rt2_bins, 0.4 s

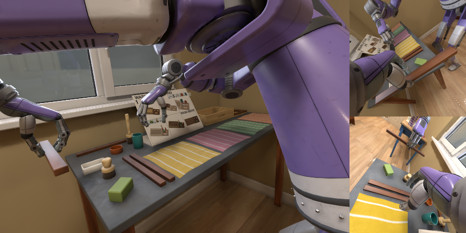R 446 54 179, 0 -1 -100, 24 97 -1, 56, tips 15 11 124, 21 82 126, 4 83 125, -12 83 122. L 424 391 185, 0 0 -100, 0 100 0, 19, tips 15 -28 125, 20 -63 125, 4 -63 125, -12 -62 122. Base. Camera -94 409 329, 75 -63 -21, -66 -75 -8

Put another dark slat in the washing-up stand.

0 132 160 100 128 128 150 158 128 131 128 128 122 128 128 122 128 128 122 128 132 103 123 128 128 128 245 128 128 128 128 128 128 128 128 128 128 128 128 128 128 128
